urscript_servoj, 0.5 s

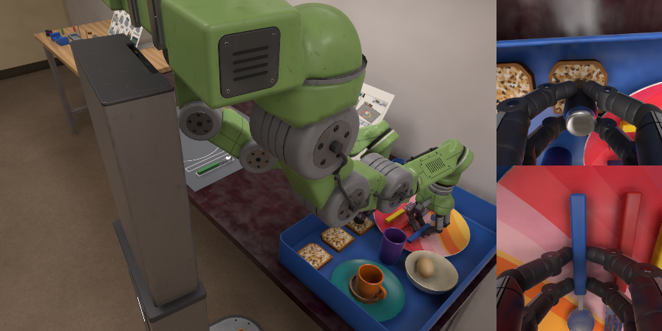R joints -7 27 29 29 31 -102 -61, 615 -132 23, 0 0 -100, -16 99 0, 10, tips 18 -12 147, 18 13 146, -18 13 147, -18 -12 146. L joints -28 2 38 62 135 127 -11, 477 -12 56, 0 0 -100, 99 10 0, 6, tips 19 11 145, 18 -10 145, -18 -10 145, -18 11 145. Torso joints 772. Base. Camera -199 -550 823, 39 70 -60, 87 -49 0
servoj([-0.1235, 0.4738, 0.5002, 0.5001, 0.5494, -1.7746, -1.0617]) # right
rq_move(236) # right
set_thumb([0.018, -0.012, 0.147]) # right
set_index([0.018, 0.013, 0.146]) # right
set_middle([-0.018, 0.013, 0.147]) # right
set_ring([-0.018, -0.012, 0.146]) # right
servoj([-0.4888, 0.0348, 0.6592, 1.0814, 2.3508, 2.2214, -0.1968]) # left
rq_move(244) # left
set_thumb([0.019, 0.011, 0.145]) # left
set_index([0.018, -0.010, 0.145]) # left
set_middle([-0.018, -0.010, 0.145]) # left
set_ring([-0.018, 0.011, 0.145]) # left
set_torso([0.772])
set_base([0.000, 0.000, 0.0000])

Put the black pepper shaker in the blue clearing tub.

servoj([-0.1227, 0.4709, 0.5005, 0.5024, 0.5484, -1.7721, -1.0635]) # right
rq_move(218) # right
set_thumb([0.018, -0.016, 0.147]) # right
set_index([0.018, 0.018, 0.146]) # right
set_middle([-0.018, 0.018, 0.147]) # right
set_ring([-0.018, -0.018, 0.147]) # right
rq_move(190) # left
set_thumb([0.018, 0.023, 0.147]) # left
set_index([0.018, -0.024, 0.146]) # left
set_middle([-0.018, -0.024, 0.146]) # left
set_ring([-0.018, 0.024, 0.146]) # left
set_base([0.000, 0.000, -0.0002])
